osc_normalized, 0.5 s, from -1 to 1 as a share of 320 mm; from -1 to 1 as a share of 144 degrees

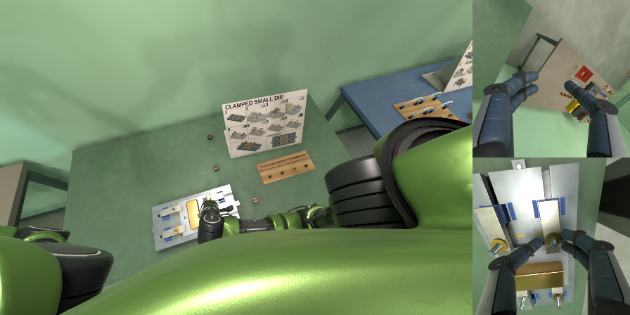R 196 54 86, -4 -1 -100, -100 -4 4, 29, tips 0 -23 145, 12 23 147, -12 23 146. L 207 778 483, -11 37 -92, -54 76 37, 40, tips 0 29 146, 12 -28 147, -12 -28 147. Base. Camera 91 -13 856, 42 -11 -90, -25 -97 0

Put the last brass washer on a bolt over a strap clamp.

[0.001, -0.004, 0.069, 0.000, 0.000, 0.000, 0.47, 0.000, -0.005, 0.000, 0.000, 0.004, -0.001, 0.000, 0.002, 0.000, 0.000, 0.000, 0.000, 0.000, 0.000, 0.000, 0.36, 0.000, 0.000, 0.000, 0.000, 0.000, 0.000, 0.000, 0.000, 0.000, 0.000, 0.000, 0.000]
